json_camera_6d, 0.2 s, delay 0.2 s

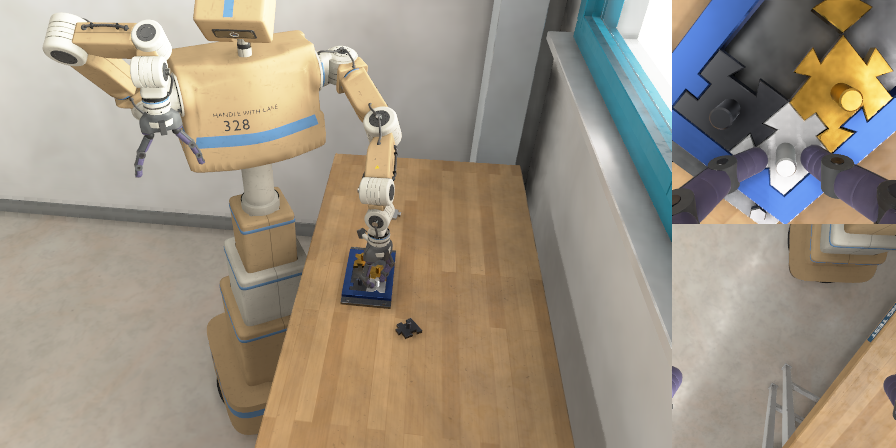R -396 -140 1401, 1 79 62, 93 -24 29, 126, tips 0 -74 146, 0 74 147. L 115 161 1655, 1 79 62, 79 -38 47, 21, tips 0 19 145, 0 -18 146. Base. Camera 1186, -1 -79 -62
{"right": {"position": [-0.396, -0.140, 1.401], "rotation": [-0.373, -0.571, 0.732, 0.928, -0.239, 0.286], "gripper": 0.126, "thumb": [0.000, -0.074, 0.146], "index": [0.000, 0.074, 0.147]}, "left": {"position": [0.115, 0.161, 1.655], "rotation": [-0.607, -0.484, 0.631, 0.795, -0.381, 0.472], "gripper": 0.021, "thumb": [0.000, 0.019, 0.145], "index": [0.000, -0.018, 0.146]}, "base": [0.000, 0.000, 0.000]}

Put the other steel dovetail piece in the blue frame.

{"right": {"position": [-0.396, -0.140, 1.401], "rotation": [-0.373, -0.570, 0.732, 0.928, -0.239, 0.286], "gripper": 0.126, "thumb": [0.000, -0.074, 0.146], "index": [0.000, 0.074, 0.147]}, "left": {"position": [0.115, 0.141, 1.639], "rotation": [-0.607, -0.484, 0.631, 0.795, -0.381, 0.472], "gripper": 0.024, "thumb": [0.000, 0.021, 0.146], "index": [0.000, -0.020, 0.147]}, "base": [0.000, 0.000, 0.000]}
